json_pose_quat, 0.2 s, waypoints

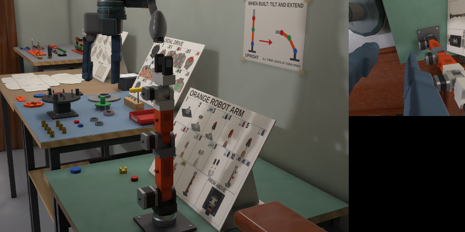R 522 -181 368, -5 -7 -100, 89 -46 -1, 46. Base. Camera 192 -1162 567, 43 86 -27, 89 -45 0
{"arm": {"position": [0.522, -0.181, 0.368], "rotation": [0.016, 0.855, 0.517, -0.039], "gripper": 0.046}, "base": [0.000, 0.000, 0.000]}

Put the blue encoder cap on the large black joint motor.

{"arm": {"position": [0.520, -0.155, 0.369], "rotation": [0.007, 0.771, 0.635, -0.040]}}
